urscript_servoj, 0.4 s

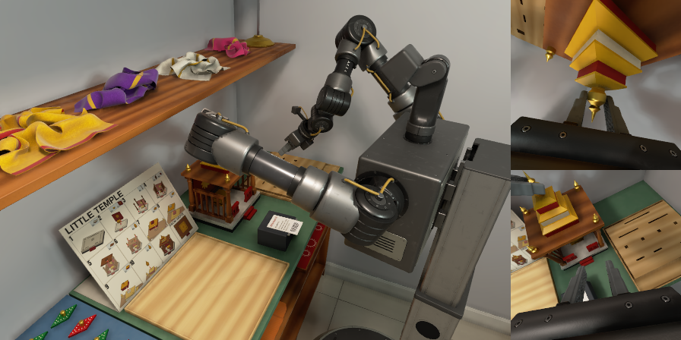R joints 136 2 -118 134 -66 -13 -140, 487 -95 309, 64 -4 -77, -6 -100 0, 34. L joints 110 18 -120 81 -15 7 -67, 719 -1 322, 48 -66 -57, 81 59 0, 29. Torso joints 724. Base. Camera -89 866 884, 51 -69 -51, -80 -60 0
servoj([2.3791, 0.0335, -2.0653, 2.3322, -1.1560, -0.2223, -2.4439]) # right
rq_move(176) # right
servoj([1.9270, 0.3121, -2.0871, 1.4160, -0.2682, 0.1169, -1.1664]) # left
rq_move(187) # left
set_torso([0.724])
set_base([0.000, 0.000, 0.0000])

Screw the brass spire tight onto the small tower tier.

servoj([1.8723, 0.2801, -2.1092, 1.1736, -0.1691, 0.5536, -1.3949]) # left
rq_move(200) # left
set_base([0.000, 0.000, 0.0005])
